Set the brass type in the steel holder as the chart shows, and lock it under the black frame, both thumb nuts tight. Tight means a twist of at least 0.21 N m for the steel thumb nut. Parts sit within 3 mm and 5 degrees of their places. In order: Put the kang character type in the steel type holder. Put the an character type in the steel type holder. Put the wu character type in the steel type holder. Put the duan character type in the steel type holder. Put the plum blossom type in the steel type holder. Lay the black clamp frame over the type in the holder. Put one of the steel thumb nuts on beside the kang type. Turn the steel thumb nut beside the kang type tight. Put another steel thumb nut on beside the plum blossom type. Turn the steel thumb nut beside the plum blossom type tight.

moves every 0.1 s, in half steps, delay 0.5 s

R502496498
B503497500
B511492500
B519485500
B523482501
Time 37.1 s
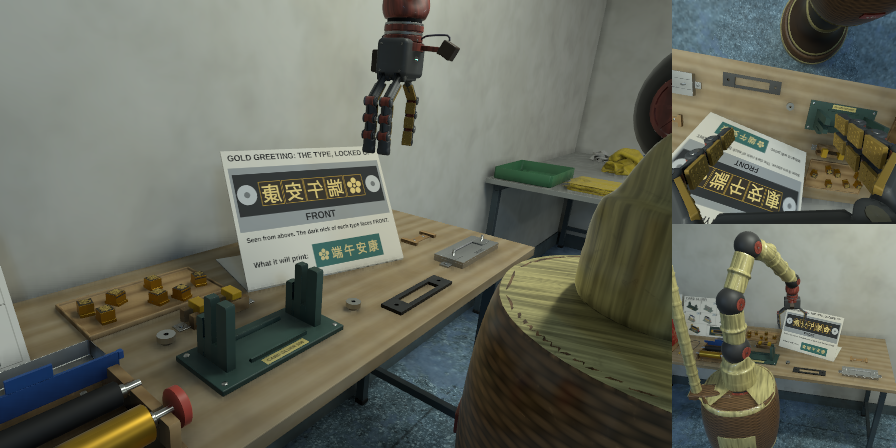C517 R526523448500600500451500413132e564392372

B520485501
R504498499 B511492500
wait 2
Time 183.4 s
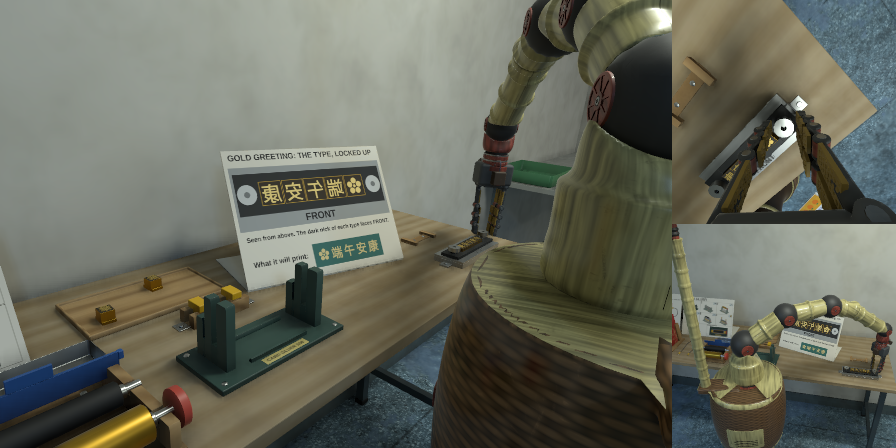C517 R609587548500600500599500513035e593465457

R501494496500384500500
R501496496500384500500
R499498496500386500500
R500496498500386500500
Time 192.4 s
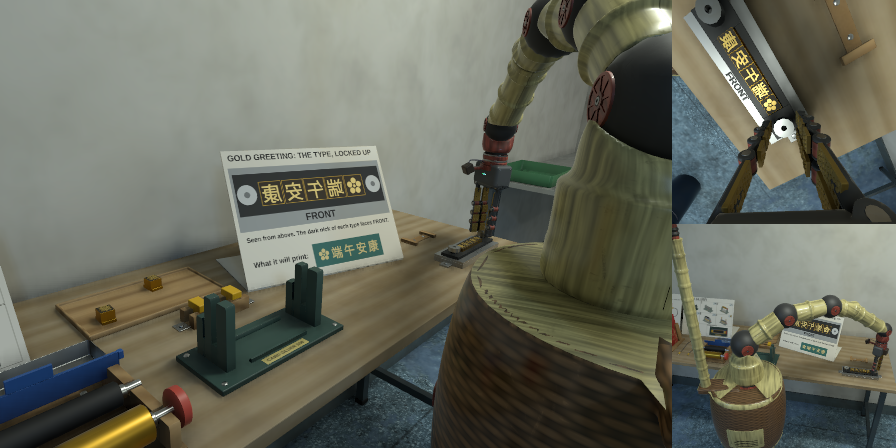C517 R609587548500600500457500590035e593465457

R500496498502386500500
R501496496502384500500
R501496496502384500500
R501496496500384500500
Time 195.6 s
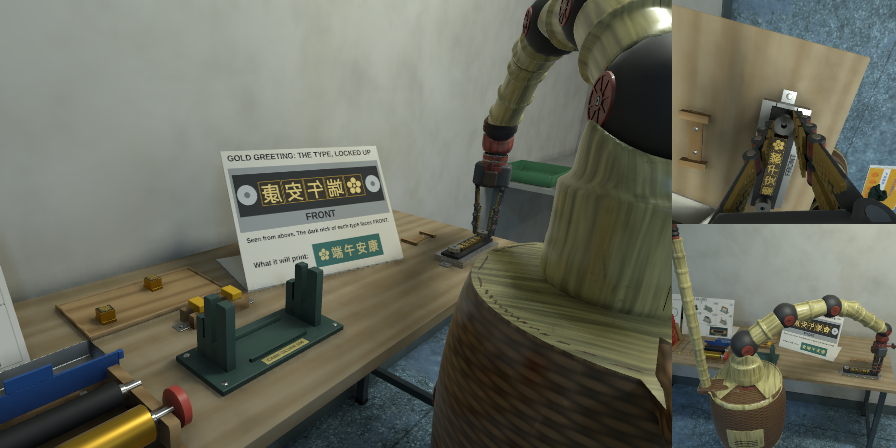C517 R609587547500600500587500451027e592465457

R501496496500616500500
R501496494500614500500
R501496494500614500500
R501496494498616502500
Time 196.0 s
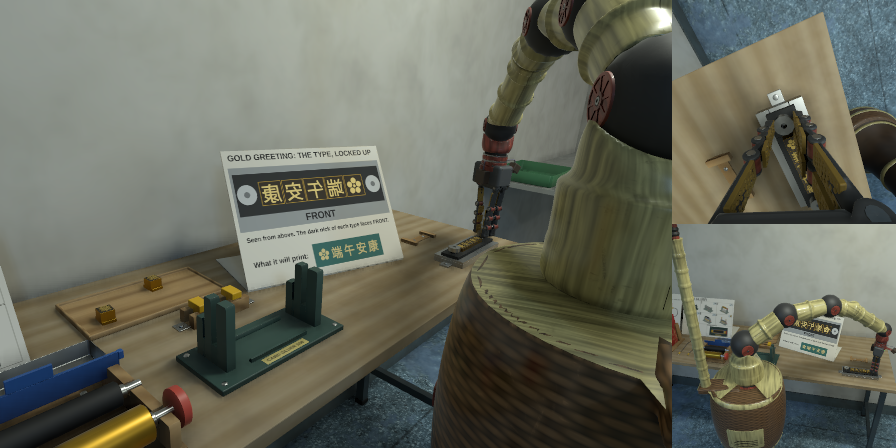C517 R609587548500600500529500404027e592465457

R500496492498616502500
R500496492498616500500
R500496490498616500500
R500496490498616500500
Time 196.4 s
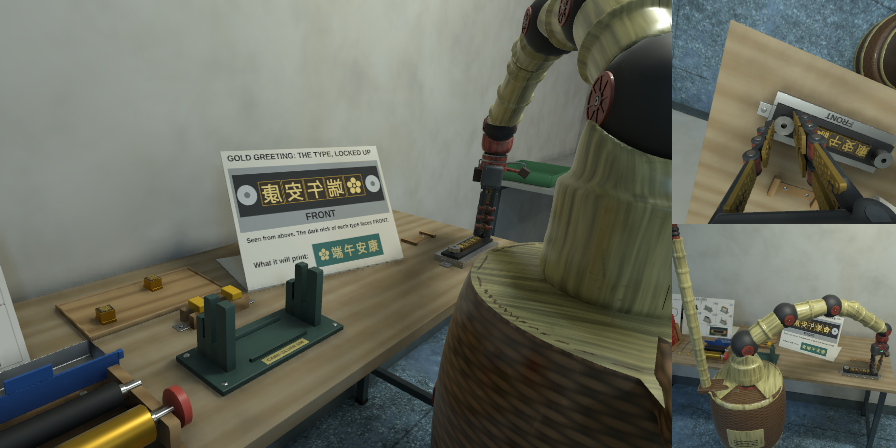C517 R609587548500600500450501413027e592465457

R500496490498614502500
R498496490498614502500
R498496490498616502500
R496496491496616503500
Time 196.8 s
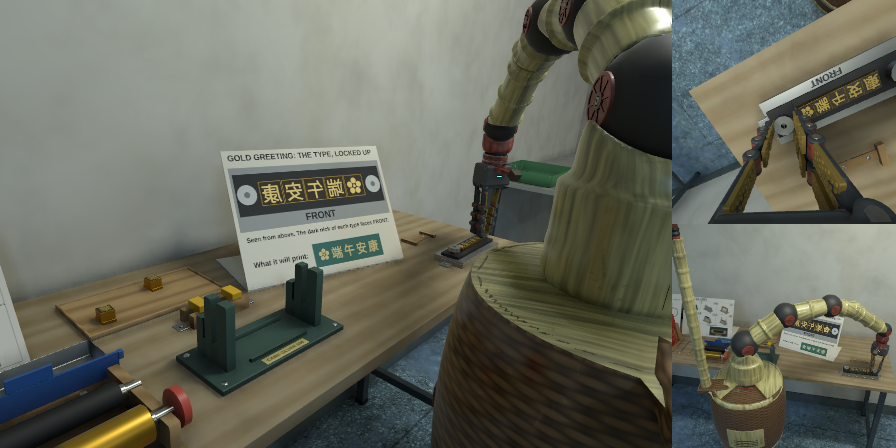C517 R609587548500600501405500469027e592465457

R496496491496616503500
R496496491498616502500
R496496491498614502500
R494496493498614502500
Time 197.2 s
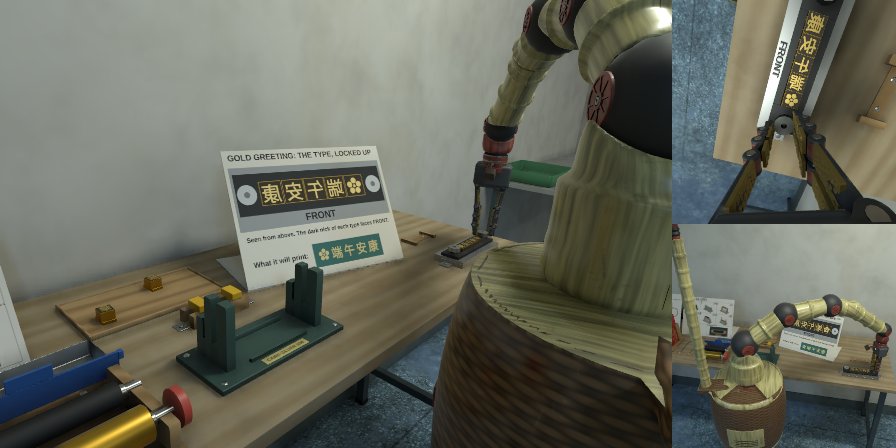C517 R610587548501600501418500557027e592464457

R494496493500616502500
R494496493500616502500
R495496495500614502500
R495496495500614502500
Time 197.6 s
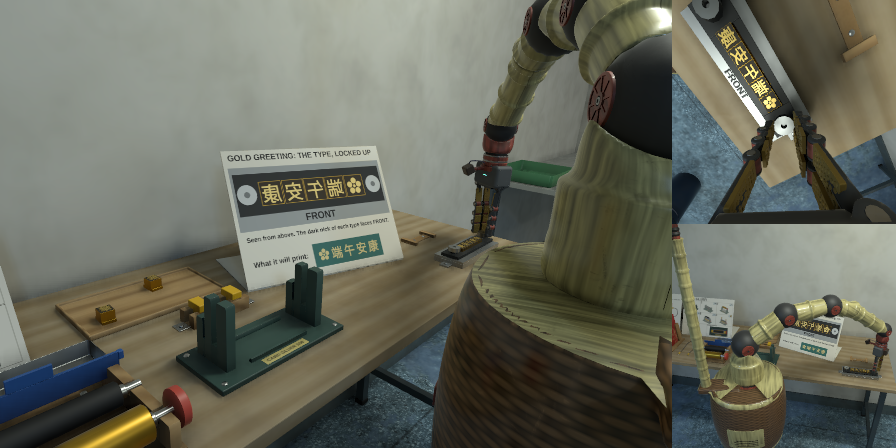C517 R610587548501600500486500599027e592465457

R495496497500616502500
R495496497500616502500
R497496496500590502500
R497496496500546502500
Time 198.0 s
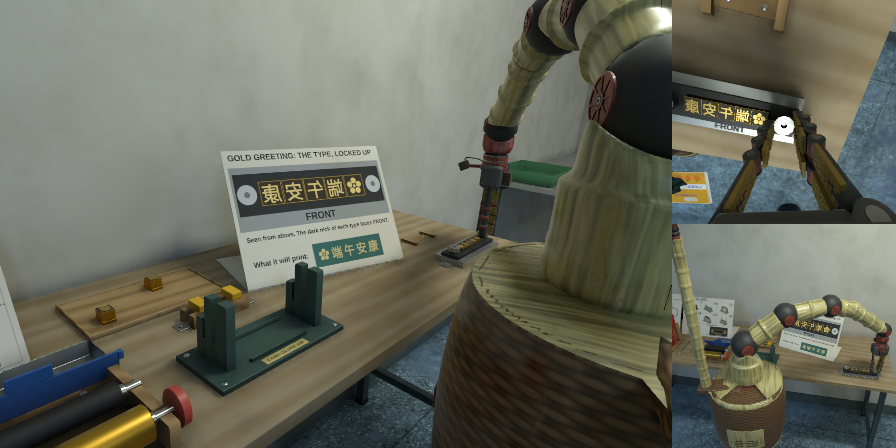C517 R610587547501600500563499578027e592465457

R497496496500514502500
hold
hold
R497496496500498502510
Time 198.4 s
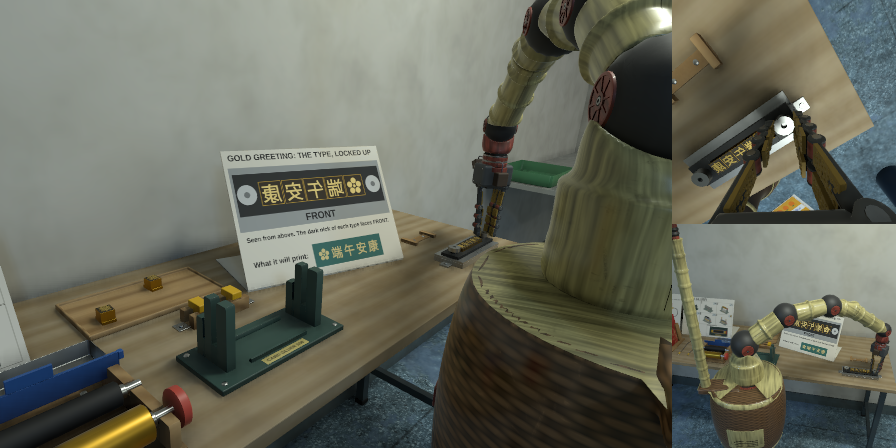C517 R609587547501600500598499518027e592465457

R497496496500498502508
hold
hold
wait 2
R502494498500476502500
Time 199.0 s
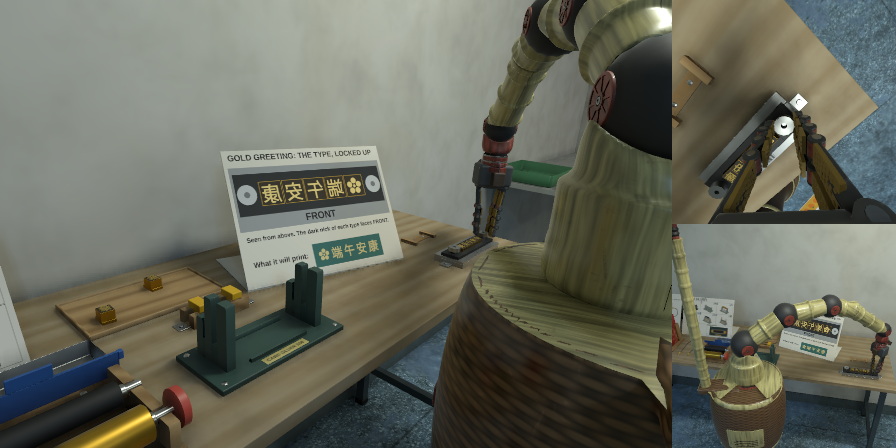C517 R609587547501600500600499506027e592465457

R502494498500432500500
R502496498500398500500
R501496496502386500500
R502496498502384500500
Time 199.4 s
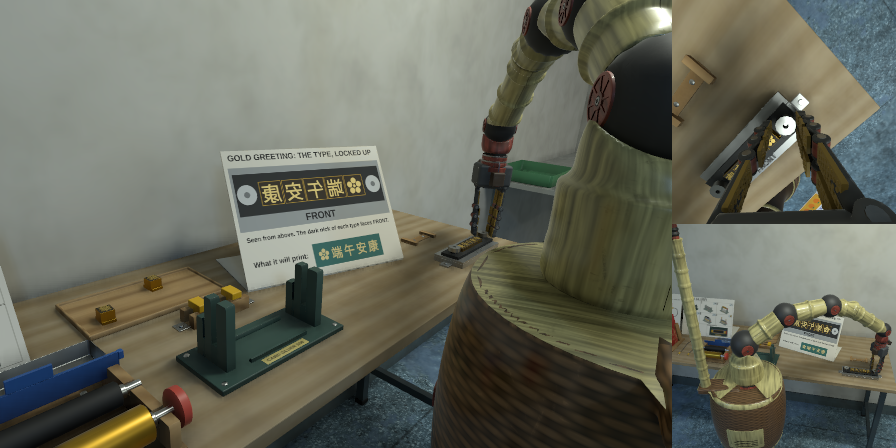C517 R609587547500600500600500507035e592465457

R502494498500384500500
R499496496500384500500
R499496496500386500500
R501496496500386500500
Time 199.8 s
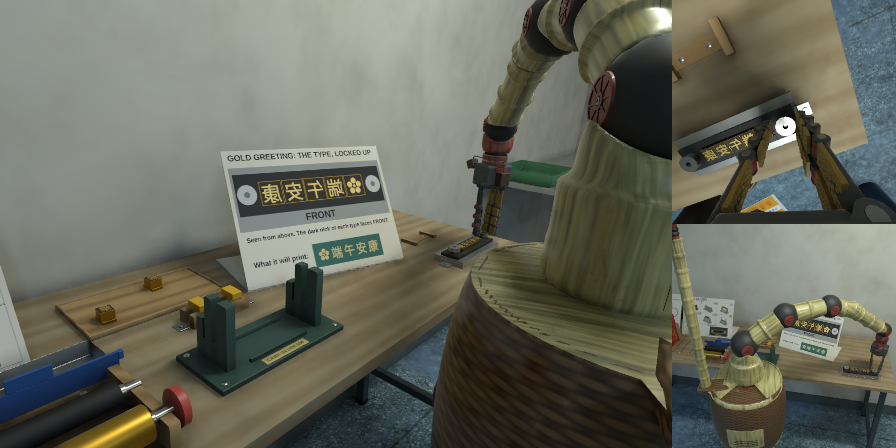C517 R609587547500600500578500563035e592465457

R502494498500386500500
R502494498502384500500
R500496498502384500500
R499496496500384500500
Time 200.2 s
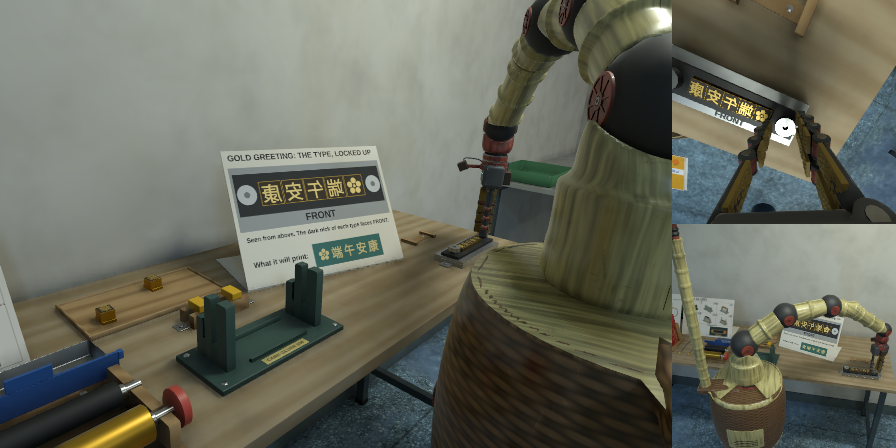C517 R609587547500600500507500600035e592465457

R499496496500386500500
R502494498500386500500
R501496496500384500500
R501496496500384500500
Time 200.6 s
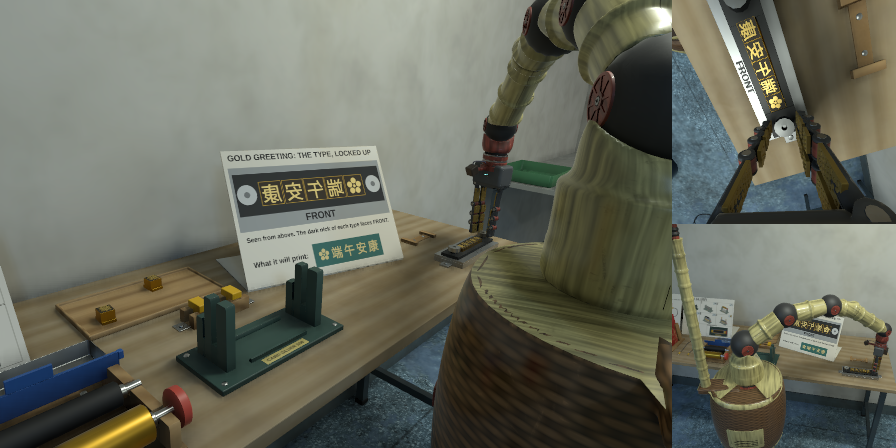C517 R609587547500600500431500573035e592465457

R501496496502386500500
R502494498502386500500
R500494498500384500500
R500496498500384500500
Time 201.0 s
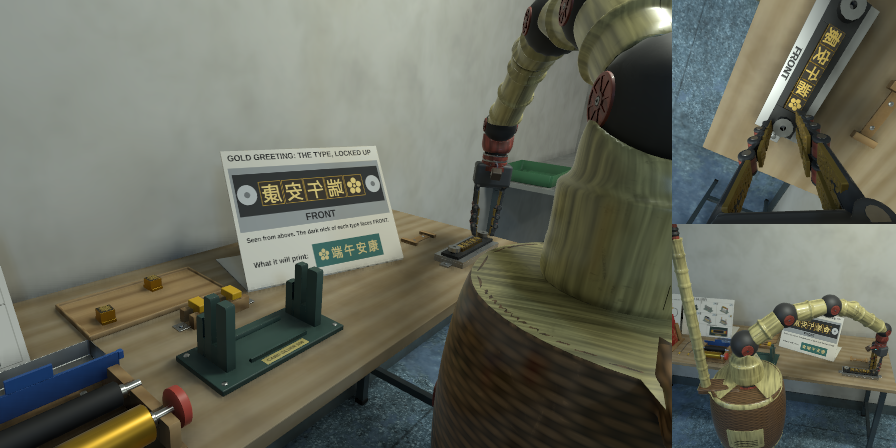C517 R609587547500600500400500510035e592465457

R500498498502384500500
R501496496502386500500
R501494496500386500500
R501494496500384500500
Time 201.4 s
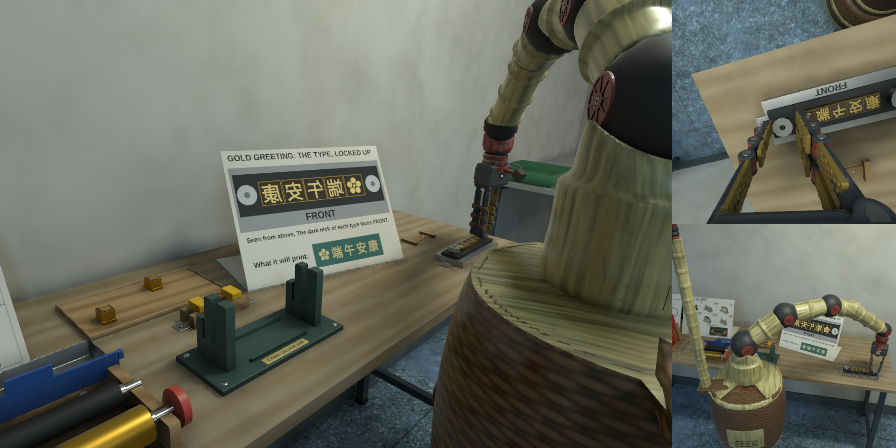C517 R609587547500600500425500434035e593465457

R500496498502384500500
R500496498502386500500
R499496496500386500500
R501496496500410500500
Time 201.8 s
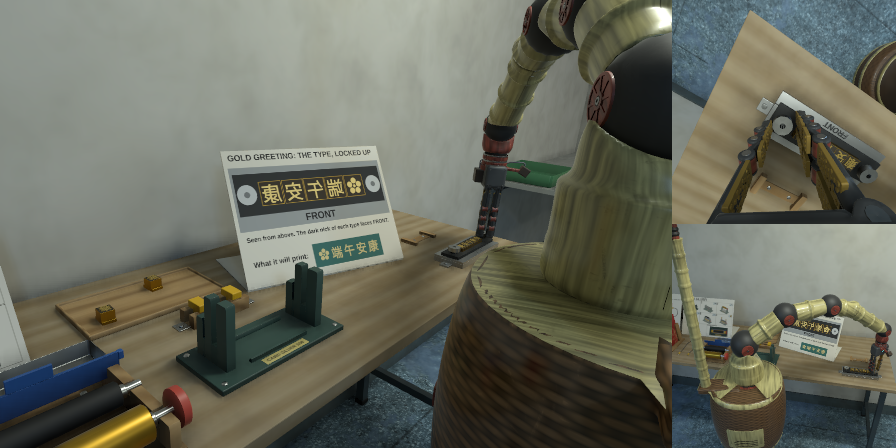C517 R609587547500600500508500400035e592465457

R502496498500452500500
hold
hold
R499496496500502502479
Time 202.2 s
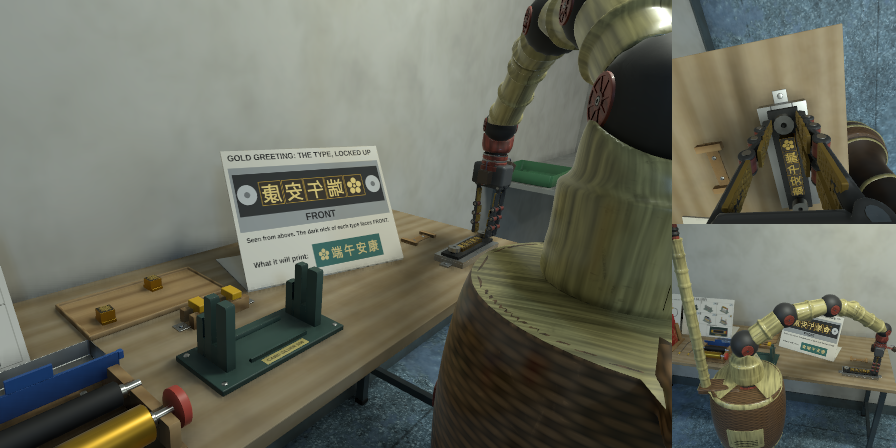C517 R609587547500600500572500430035e592465457

hold
hold
hold
hold
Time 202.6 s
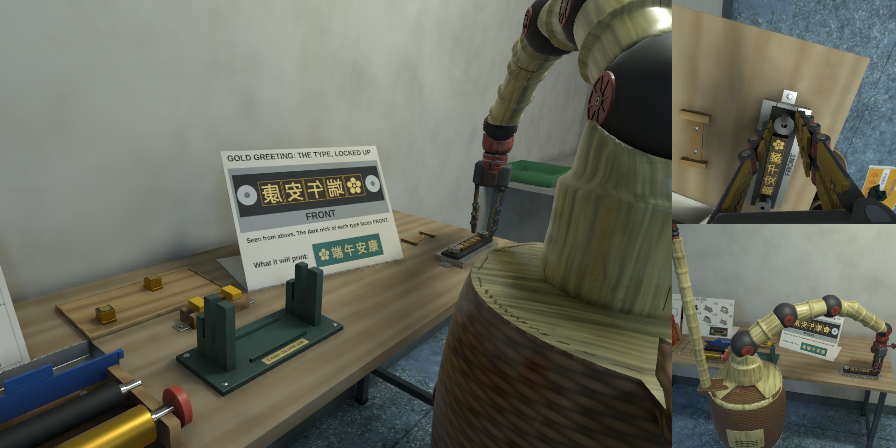C517 R609587547500600500590500456035e592465457

hold
hold
hold
R500496498502524500500
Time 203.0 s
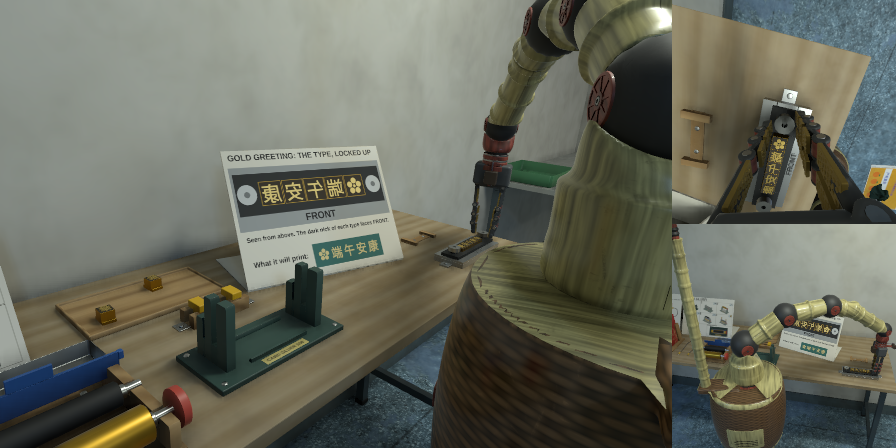C517 R609587547500600500590500456030e593465457

R500496498500568500500
R500496498500602500500
R502496498500614500500
R501496496500614500500
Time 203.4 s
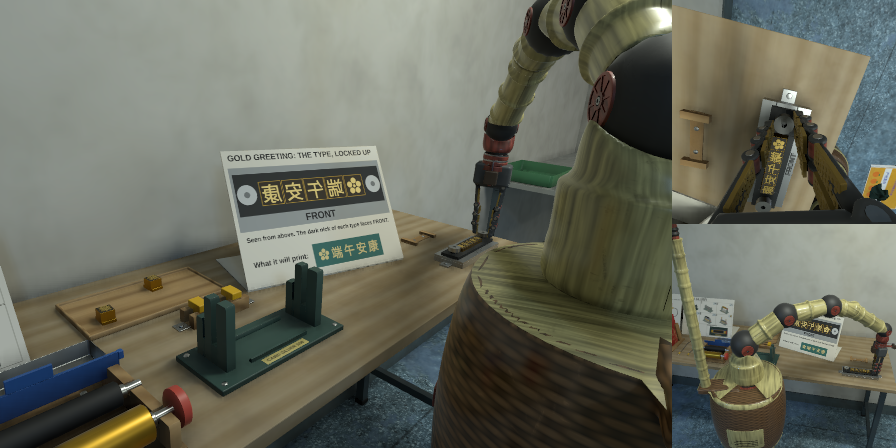C517 R609587547500600500590500456029e593465457

R501496496498614500500
R501496496498616500500
R501496494498616500500
R503496493498616500500
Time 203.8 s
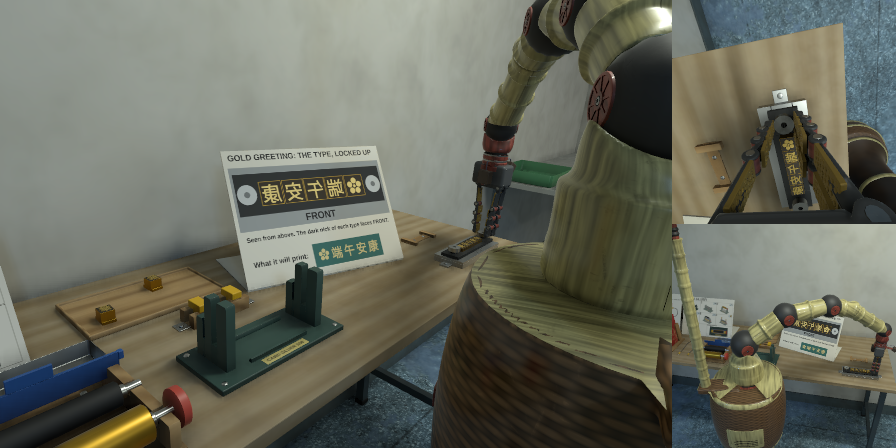C517 R609587548500600500548500412028e592465457

R502496491498614500500
R502496491498614500500
R500496490498616500500
R500496490498616502500
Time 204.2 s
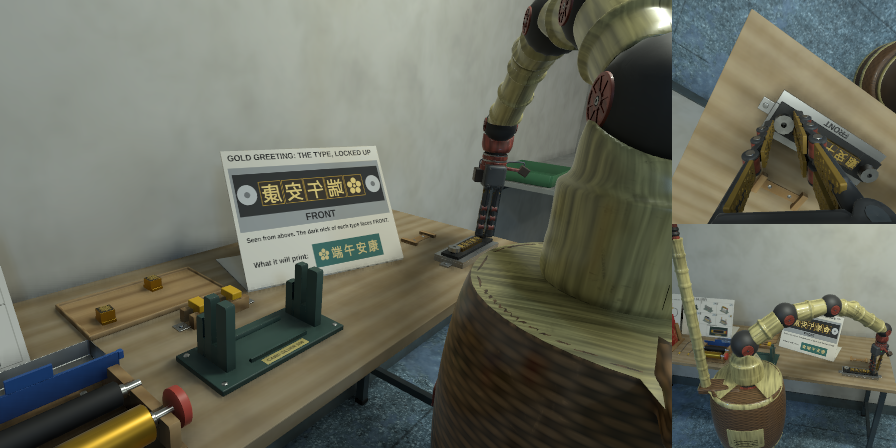C517 R609587548500600501478501402028e592465457

R500496490498616502500
R500496490496616503500
R498496492496616503500
R499496494498614502500
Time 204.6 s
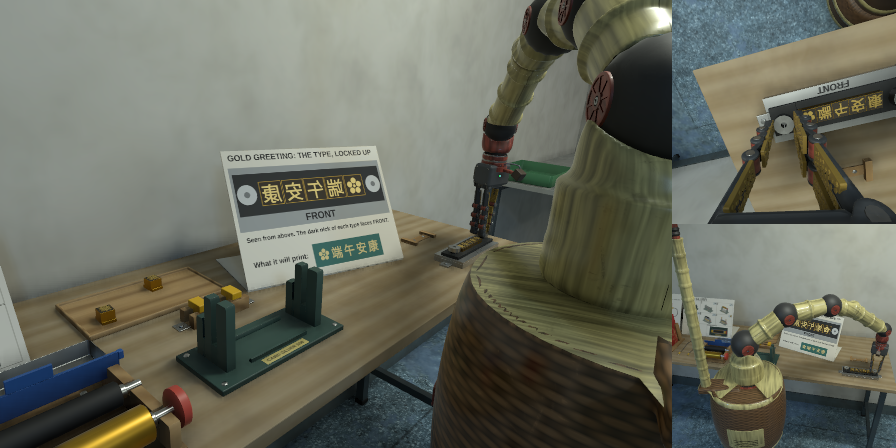C517 R609587548500600501414501449028e592464457

R499496494498614500500
R499496494498616502500
R499496494498616502500
R499496494500616500500
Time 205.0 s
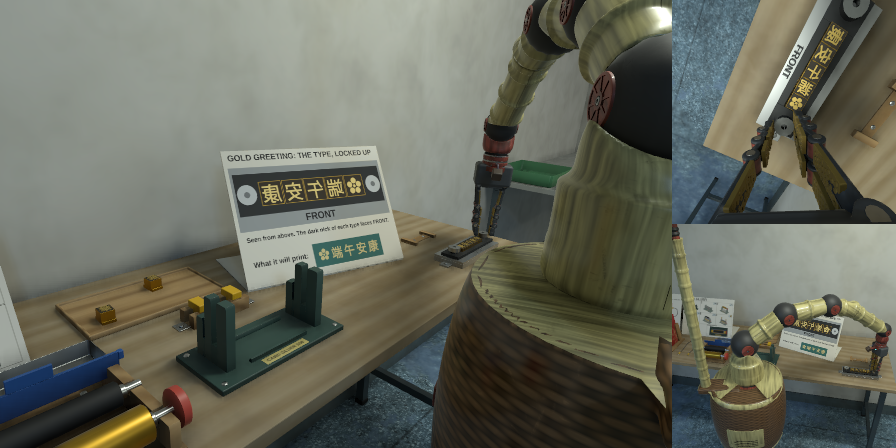C517 R609587548500600500408500539027e593465457

R498496492500616500500
R498496492498616502500
R498496492498614502500
R498496492498614502500
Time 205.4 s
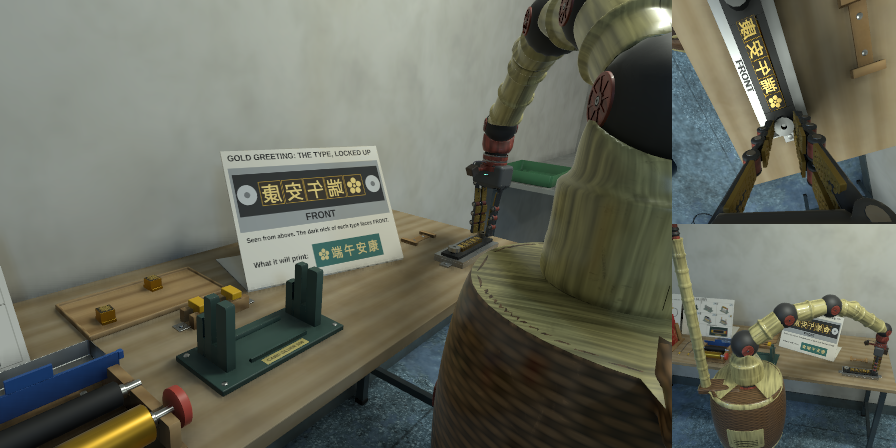C517 R609587548500600500466500594027e593465457

R498496492498616500500
R498496492498616500500
R498496492498616500500
R498496492498590500500
